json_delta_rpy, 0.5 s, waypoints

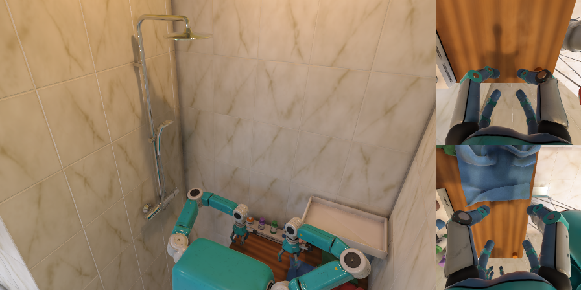R 301 -232 187, 0 0 -100, -71 70 0, 81, tips 0 -47 123, 47 0 123, 0 47 123, -47 0 123. L 352 61 108, 1 0 -100, -71 -70 0, 43, tips 0 28 123, 28 0 123, 0 -29 123, -29 0 123. Base. Camera -679 -357 1357, 77 42 -49, 47 -88 0

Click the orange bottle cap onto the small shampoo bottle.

{"right": {"position": {"x": -0.6, "y": 0.1, "z": 0.0}, "rotation": {"roll": 0.0, "pitch": -0.2, "yaw": 0.0}, "grip": 0.65, "thumb": {"thumb_x": 0.0, "thumb_y": -1.0, "thumb_z": 0.1}, "index": {"index_x": 1.0, "index_y": 0.0, "index_z": 0.4}, "middle": {"middle_x": 0.0, "middle_y": 1.0, "middle_z": 0.4}, "ring": {"ring_x": -0.1, "ring_y": 0.0, "ring_z": 0.1}}, "left": {"position": {"x": -81.3, "y": 24.3, "z": -35.0}, "rotation": {"roll": 0.1, "pitch": 0.3, "yaw": 0.7}, "thumb": {"thumb_x": 0.0, "thumb_y": 0.2, "thumb_z": -1.0}, "index": {"index_x": 0.3, "index_y": 0.0, "index_z": -0.1}, "middle": {"middle_x": 0.0, "middle_y": -0.3, "middle_z": -0.1}, "ring": {"ring_x": -0.5, "ring_y": 0.0, "ring_z": -0.1}}, "base": {"forward": -0.1, "left": 0.0, "turn_left": 0.0}}
